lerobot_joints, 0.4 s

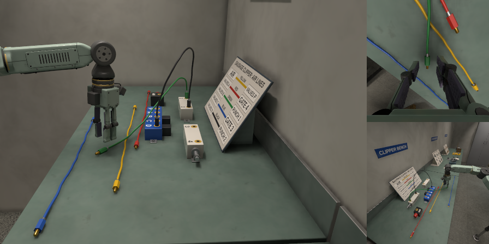R joints 60 115 -94 76 -68 97 -35, 762 -216 64, -5 -7 -100, 77 -63 0, 39. Torso joints 567. Base. Camera 934 -1074 452, 8 92 -38, 100 -8 2
{"j1.pos": 59.8, "j2.pos": 115.1, "j3.pos": -93.6, "j4.pos": 75.6, "j5.pos": -67.9, "j6.pos": 96.8, "j7.pos": -35.3, "grip.pos": 33, "t1.pos": 567.4, "forward.pos": 0.0, "left.pos": 0.0, "turn_left.pos": 0.0}

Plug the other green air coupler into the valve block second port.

{"j1.pos": 60.6, "j2.pos": 112.4, "j3.pos": -95.3, "j4.pos": 78.7, "j5.pos": -69.9, "j6.pos": 93.5, "j7.pos": -33.8, "grip.pos": 25, "t1.pos": 567.4, "forward.pos": 0.1, "left.pos": 0.1, "turn_left.pos": 0.0}
